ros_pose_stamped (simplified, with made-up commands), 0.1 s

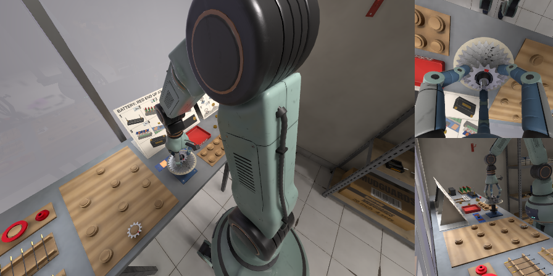R 349 -60 136, 0 1 -100, 30 95 1, 58, tips 0 -37 146, 32 18 147, -32 18 147. Base. Camera 22 149 673, 42 -52 -74, -77 -63 0
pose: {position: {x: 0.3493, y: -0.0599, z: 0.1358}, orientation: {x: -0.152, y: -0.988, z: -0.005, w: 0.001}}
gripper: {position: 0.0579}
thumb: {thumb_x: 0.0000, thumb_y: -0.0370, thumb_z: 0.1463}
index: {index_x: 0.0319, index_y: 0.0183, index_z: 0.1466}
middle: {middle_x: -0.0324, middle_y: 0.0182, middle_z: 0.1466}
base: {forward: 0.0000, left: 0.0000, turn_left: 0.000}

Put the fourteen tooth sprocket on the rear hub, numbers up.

pose: {position: {x: 0.3493, y: -0.0599, z: 0.1353}, orientation: {x: -0.152, y: -0.988, z: -0.005, w: 0.001}}
gripper: {position: 0.0562}
index: {index_x: 0.0319, index_y: 0.0188, index_z: 0.1466}
base: {forward: 0.0001, left: 0.0002, turn_left: 0.000}
